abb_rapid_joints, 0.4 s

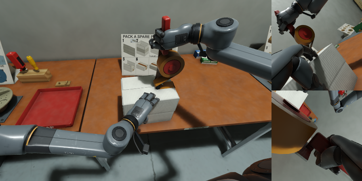R joints 20 93 -20 110 -14 30 9, 596 -222 1239, 95 29 -10, -31 93 -18, 0, tips 29 72 88, 26 68 119, 6 32 75, -12 26 69. L joints 65 39 -99 120 -31 -54 106, 422 -160 988, 43 -47 -77, -54 55 -64, 92, tips 17 6 124, 29 -102 124, 6 -103 123, -17 -101 121. Torso joints 686. Base. Head -14 46. Camera 126 -19 1442, 68 -17 -72, -25 -97 0
T_ROB_R: MoveAbsJ [19.5,92.8,-20.1,110.2,-14.2,30.2,8.9], vmax, fine, tool0;
T_ROB_R: g_MoveTo 0.0;
T_ROB_R: Set_thumb [29.3,71.7,88.1];
T_ROB_R: Set_index [25.6,67.6,118.6];
T_ROB_R: Set_middle [5.6,32.0,74.8];
T_ROB_R: Set_ring [-11.8,26.3,69.4];
T_ROB_L: MoveAbsJ [65.1,38.9,-99.3,120.4,-30.9,-53.6,106.2], vmax, fine, tool0;
T_ROB_L: g_MoveTo 91.9;
T_ROB_L: Set_thumb [16.9,5.6,123.5];
T_ROB_L: Set_index [28.7,-102.3,123.6];
T_ROB_L: Set_middle [5.6,-103.3,123.5];
T_ROB_L: Set_ring [-17.5,-101.0,120.7];
Set_torso [685.7];
Set_base [0.0,0.0,0.0];
Set_head [-14.2,45.8];

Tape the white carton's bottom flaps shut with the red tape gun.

T_ROB_R: MoveAbsJ [26.1,91.1,-26.2,110.7,-17.0,27.8,11.2], vmax, fine, tool0;
T_ROB_R: Set_thumb [31.9,87.7,71.1];
T_ROB_R: Set_index [24.6,53.4,114.6];
T_ROB_R: Set_middle [5.6,31.5,68.0];
T_ROB_R: Set_ring [-11.7,26.8,64.7];
T_ROB_L: MoveAbsJ [65.3,38.7,-99.5,119.7,-29.2,-52.8,106.0], vmax, fine, tool0;
T_ROB_L: g_MoveTo 76.2;
T_ROB_L: Set_thumb [17.2,6.0,123.7];
T_ROB_L: Set_index [27.7,-95.3,125.7];
T_ROB_L: Set_middle [5.6,-95.3,125.6];
T_ROB_L: Set_ring [-16.9,-98.9,121.1];
